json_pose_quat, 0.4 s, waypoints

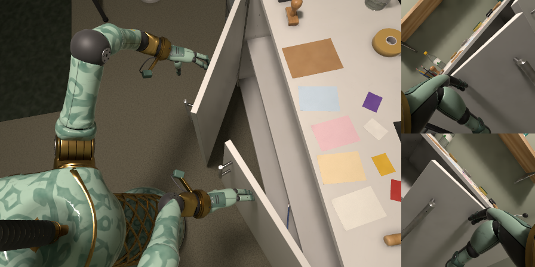R 418 25 744, 27 -2 -96, 96 -5 27, 81, tips 13 -10 103, 18 89 104, 3 90 105. L 376 434 747, 24 -2 -97, -96 11 -24, 81, tips 13 10 103, 18 -89 104, 3 -90 105. Camera 372 -27 1472, -1 32 -95, 99 -16 -6
{"right": {"position": [0.418, 0.025, 0.744], "rotation": [0.102, 0.718, 0.683, 0.093], "gripper": 0.081, "thumb": [0.013, -0.010, 0.103], "index": [0.018, 0.089, 0.104], "middle": [0.003, 0.090, 0.105]}, "left": {"position": [0.376, 0.434, 0.747], "rotation": [0.082, -0.661, 0.740, -0.090], "gripper": 0.081, "thumb": [0.013, 0.010, 0.103], "index": [0.018, -0.089, 0.104], "middle": [0.003, -0.090, 0.105]}}

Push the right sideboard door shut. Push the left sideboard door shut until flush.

{"right": {"position": [0.473, 0.041, 0.740], "rotation": [0.143, 0.702, 0.685, 0.135], "index": [0.018, 0.090, 0.104]}, "left": {"position": [0.442, 0.401, 0.742], "rotation": [0.125, -0.670, 0.719, -0.135], "index": [0.017, -0.090, 0.104]}}
